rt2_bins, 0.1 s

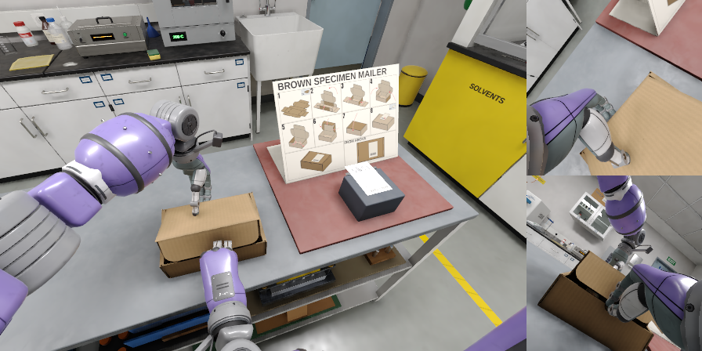R 385 7 81, 67 -3 -74, 74 -3 67, 0, tips 14 42 123, 22 51 125, 4 49 125, -13 51 122. L 528 19 92, -59 19 -79, -75 24 62, 73, tips 15 -3 124, 21 -91 125, 4 -91 125, -12 -91 121. Base. Head -17 46. Camera 144 -24 560, 67 -21 -72, -30 -96 0

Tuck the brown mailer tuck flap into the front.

0 131 128 129 128 128 128 255 128 128 128 128 128 128 128 128 128 128 128 128 128 128 128 128 127 128 73 128 128 128 128 128 128 128 128 128 128 128 128 128 128 128 128 128
